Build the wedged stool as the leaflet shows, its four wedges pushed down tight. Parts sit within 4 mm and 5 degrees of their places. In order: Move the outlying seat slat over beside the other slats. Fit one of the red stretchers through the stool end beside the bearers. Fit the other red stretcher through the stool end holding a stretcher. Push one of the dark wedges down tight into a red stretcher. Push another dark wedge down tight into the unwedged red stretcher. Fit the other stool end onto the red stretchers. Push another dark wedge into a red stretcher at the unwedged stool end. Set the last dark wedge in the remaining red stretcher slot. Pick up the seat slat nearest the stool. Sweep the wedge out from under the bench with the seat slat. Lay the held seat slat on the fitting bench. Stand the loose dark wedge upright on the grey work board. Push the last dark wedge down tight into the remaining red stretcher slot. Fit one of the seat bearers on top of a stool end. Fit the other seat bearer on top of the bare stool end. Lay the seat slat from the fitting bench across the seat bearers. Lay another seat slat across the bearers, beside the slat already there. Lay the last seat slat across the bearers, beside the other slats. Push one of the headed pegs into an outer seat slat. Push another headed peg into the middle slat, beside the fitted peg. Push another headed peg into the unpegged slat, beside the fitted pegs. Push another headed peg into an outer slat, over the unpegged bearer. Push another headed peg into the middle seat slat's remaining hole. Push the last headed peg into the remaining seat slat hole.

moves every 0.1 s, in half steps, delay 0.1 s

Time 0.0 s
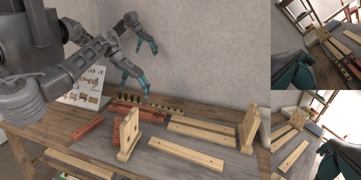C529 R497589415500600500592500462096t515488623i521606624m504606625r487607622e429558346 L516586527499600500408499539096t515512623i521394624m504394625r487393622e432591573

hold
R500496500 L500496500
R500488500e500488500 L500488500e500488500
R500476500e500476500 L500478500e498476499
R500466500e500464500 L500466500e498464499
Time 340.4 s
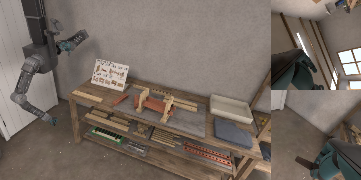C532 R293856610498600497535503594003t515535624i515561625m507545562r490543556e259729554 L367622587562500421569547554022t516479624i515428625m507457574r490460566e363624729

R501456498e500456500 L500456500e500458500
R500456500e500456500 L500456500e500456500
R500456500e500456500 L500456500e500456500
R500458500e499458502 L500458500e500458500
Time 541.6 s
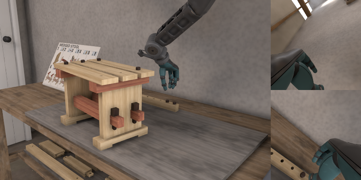C515 R538571533505600495569500573029t515525624i523569626m506569625r490540566e563464462 L522356569570500571437547562022t516479624i515428625m507457574r490460566e382357547

R498540498502502502500e482514514
R496546500
R500540502
R498536500
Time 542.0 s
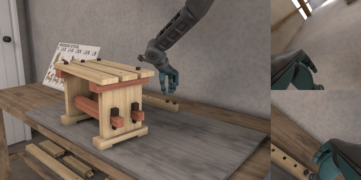C515 R537578533504600496569500572029t515525624i523569626m506569625r490540566e559467465 L522356569570500571437547562022t516479624i515428625m507457574r490460566e382357547

R498532500t500505500i500495500m500495500
R500526500
R500520500t500505500i500494500
R500512500t500504500i500494500m500495500
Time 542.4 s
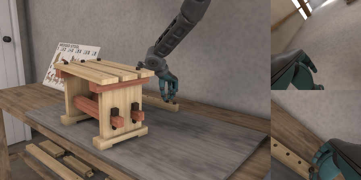C515 R537585533504600496569500572021t515529624i523565626m506565625r490540566e555470467 L522356569570500571437547562022t516479624i515428625m507457574r490460566e382357547

Rt500504500i500494500
R500504498t500504500i500494500m500495500
Rt500504500i500494500m500495500
R500502500t500502500i500499499m500495500
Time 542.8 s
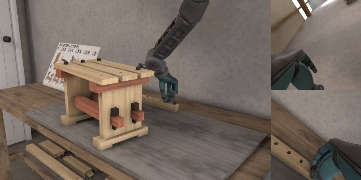C515 R537586533504600496570500572011t515533624i523558626m506560625r490540566e555470467 L522356569570500571437547562022t516479624i515428625m507457574r490460566e382357547

Rt500499500i500500499m500498500
Rt500506498i500495498m500499499
Rt501512496i499492498m500497498r500500497
Rt501517494i499490497m499495497
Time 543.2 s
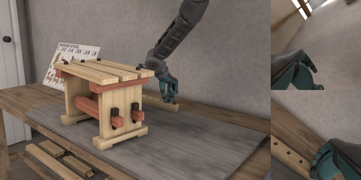C515 R537586533504600496570500572010t515533624i524558625m507558625r490540566e555470467 L522356569570500571437547562022t516479624i515428625m507457574r490460566e382357547

Rt501515495r500500497
Ri498490497r500500497
hold
Rm500497499r500500497
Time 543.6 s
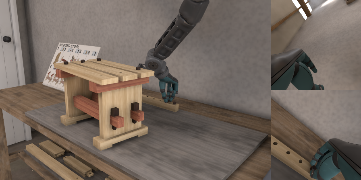C515 R537586533505600496570500572008t515534624i524558626m506557624r490540561e555470467 L522356569570500571437547562022t516479624i515428625m507457574r490460566e382357547

hold
R498496498r500501497
R498488498
R498482500
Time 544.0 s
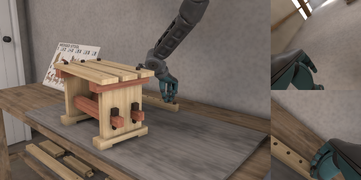C515 R537585532504600496570500572007t516535624i524558626m506557625r490541558e555470467 L522356569570500571437547562022t516479624i515428625m507457574r490460566e382357547

R500478500t501512496i498490496m500495498r500501498
R500480500t501510497i498492497m500496498
R500480500t501508498i498493497m500497499
R500480500r499501499
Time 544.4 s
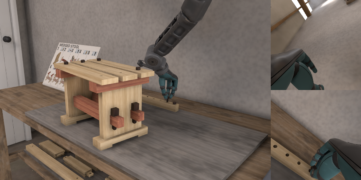C515 R537581532504600496569500572007t515535624i524556626m506557625r490542556e558468465 L522356569570500571437547562022t516479624i515428625m507457574r490460566e382357547

R500476500
R500470502
R500468500e524486496
R500478500e518490500
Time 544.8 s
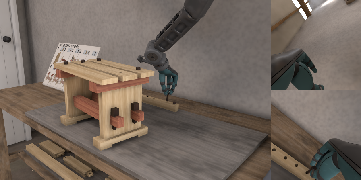C515 R537576533504600496570500572007t515534624i524556625m506558625r489543555e561466463 L522356569570500571437547562022t516479624i515428625m507457574r490460566e382358547

R500492500e506496500
hold
hold
R492482488
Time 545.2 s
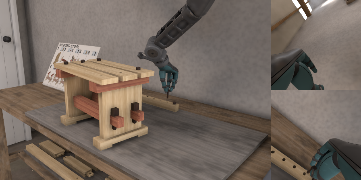C515 R537574532504600496569500572007t515534624i524556625m506558625r489543555e562465463 L522356569570500571437547562022t516479624i515428625m507457574r490460566e382357547

R482462474
R474444458500502500500
R468432450
R464422444500502500500t501512496m500496498
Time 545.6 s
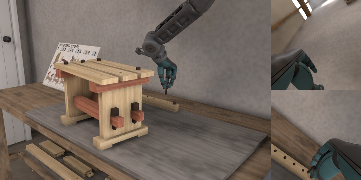C515 R533565526504600496570500571007t515534624i524556625m506558625r489543555e566461457 L522356569570500571437547562022t516479624i515428625m507457574r490460566e382357547

R462418440500502498500t501513496i498492497e522468462
R462416438500502498500m500495498
R462414438t502513496
R462416438498504500500
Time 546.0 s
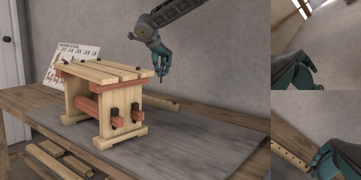C515 R526547514505600496571499570007t514535624i524556625m506558625r489543555e570454448 L522356569570500571437547562022t516479624i515428625m507457574r490460566e382358547

R460416438
R458420434500502498500e500476466
R456426430500502498500e496478466
R452436424e486482462
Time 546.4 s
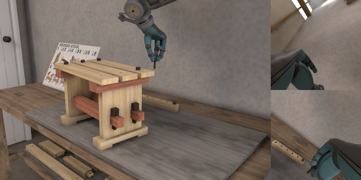C515 R517530501505600495573499569007t515535624i524556625m506558625r489543555e570448441 L522356569570500571437547562022t516479624i515428625m507457574r490460566e382358547

R445448416500504500500e476484456
R443462410500504500500
R441474408500504498500
R441486406500504498500
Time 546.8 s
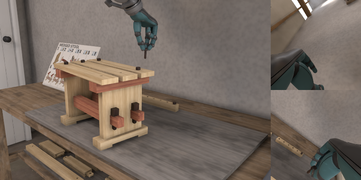C515 R507520483505600495574499567007t515535624i524556625m506558625r489543555e564445431 L522356569570500571437547562022t516479624i515428625m507457574r490460566e382357547

R439494406500504500500t502508498i498493498m500497499
R443498408500504500500e456494464
R445500412e458496470
R454504426500502500500e462498476
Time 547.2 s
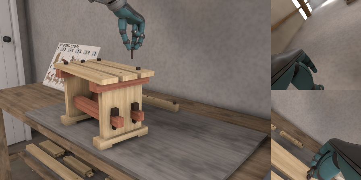C515 R493518462506600495576498565007t515534624i523556626m506558625r489543555e554444423 L522356569570500571437547562022t516479624i515428625m507457574r490460566e382358547

R466512444
R482524468498502500500
R492530486498502500500
R498522498
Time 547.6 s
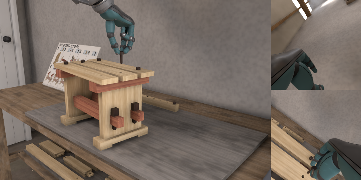C515 R488522454506600495577498564007t515534624i523556626m506558625r489543555e549444421 L522356569570500571437547562022t516479624i515428625m507457574r490460566e382357547

hold
hold
hold
R500506500
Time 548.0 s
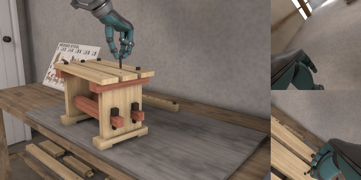C515 R488524454506600495577499563007t515534624i523556626m506558625r489543555e549445421 L522356569570500571437547562022t516479624i515428625m507457574r490460566e382357547

R500510502502500502500
R500512502
R502512502502500502500
R500508500502500500500
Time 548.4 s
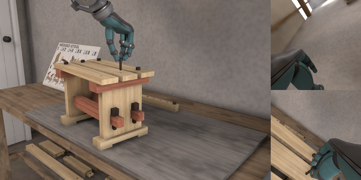C515 R488526454505600496577499563007t515534624i523556626m506558625r489543555e549445421 L522356569570500571437547562022t516479624i515428625m507457574r490460566e382357547

hold
R500502500
R500504500
R500506500
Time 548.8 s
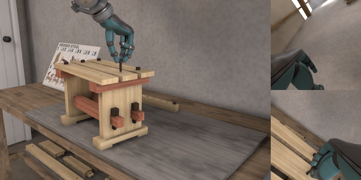C515 R488527454505600497577498563007t515534624i523556626m506558625r489543555e549446422 L522356569570500571437547562022t516479624i515428625m507457574r490460566e382357547

R500506500
R500506500
R500506500
R500506500
